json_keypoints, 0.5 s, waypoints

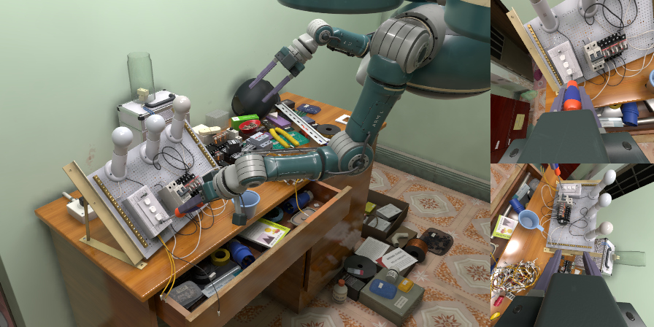R 439 96 431, 43 57 -69, 75 19 63, 42. L 356 456 270, 72 14 -68, -4 -97 -24, 25. Camera -317 1025 909, 56 -65 -51, -75 -66 0
{"right": {"points": [387.0, 27.2, 514.5, 415.6, 90.1, 411.6, 462.7, 102.0, 450.9]}, "left": {"points": [268.9, 439.5, 351.3, 354.8, 433.8, 264.7, 356.8, 477.7, 275.6]}}

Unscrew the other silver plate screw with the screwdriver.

{"right": {"points": [387.5, 27.2, 514.4, 416.2, 90.1, 411.4, 463.2, 102.0, 450.7]}, "left": {"points": [268.1, 435.3, 350.5, 348.4, 452.6, 262.4, 361.5, 455.8, 277.2]}}
